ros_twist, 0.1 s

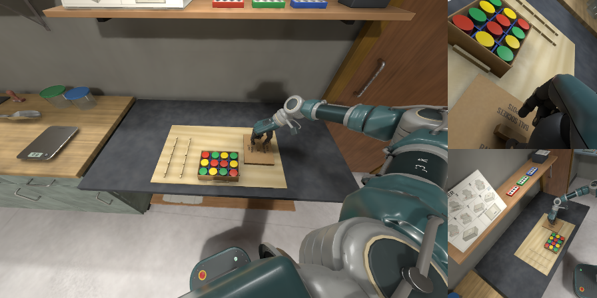R 489 -350 69, -1 1 -100, 42 91 0, 18, tips 15 23 124, 15 70 125, 6 43 74, -10 40 66, -22 39 60. Base. Head -21 52. Camera 123 -33 609, 57 -22 -79, -36 -93 0

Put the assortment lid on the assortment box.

twist: {linear: {x: 0.000, y: -0.005, z: -0.006}, angular: {x: 0.00, y: 0.00, z: 0.00}}
gripper: {position: 0.019}
thumb: {thumb_x: 0.000, thumb_y: 0.000, thumb_z: 0.000}
index: {index_x: 0.000, index_y: 0.000, index_z: 0.000}
middle: {middle_x: 0.000, middle_y: 0.000, middle_z: 0.000}
ring: {ring_x: 0.000, ring_y: 0.000, ring_z: 0.000}
little: {little_x: 0.000, little_y: 0.000, little_z: 0.000}
cmd_vel: {linear: {x: 0.000, y: 0.000}, angular: {z: 0.00}}
head: {pan: 0.00, tilt: 0.00}
